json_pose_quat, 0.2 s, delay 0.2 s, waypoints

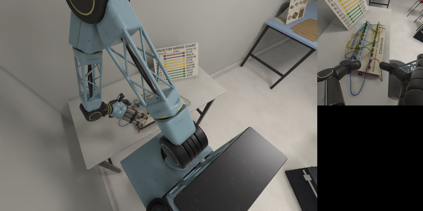R 455 22 228, 4 -73 -69, -100 -5 0, 47, tips 0 -36 160, 30 124 157, 0 34 162, -30 125 157. Base. Head -37 58. Camera -5 162 971, 43 -32 -85, -60 -80 0
{"arm": {"position": [0.455, 0.022, 0.228], "rotation": [0.271, 0.666, -0.633, 0.288], "gripper": 0.047, "thumb": [0.000, -0.036, 0.160], "index": [0.030, 0.124, 0.157], "middle": [0.000, 0.034, 0.162], "ring": [-0.030, 0.125, 0.157]}, "base": [0.000, 0.000, 0.000], "head": [-0.646, 1.009]}

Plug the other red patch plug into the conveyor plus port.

{"arm": {"position": [0.464, -0.054, 0.278], "rotation": [0.277, 0.663, -0.633, 0.289], "gripper": 0.080, "thumb": [0.000, -0.053, 0.176], "middle": [0.000, 0.052, 0.178]}, "base": [0.000, 0.000, 0.001], "head": [-0.634, 1.009]}
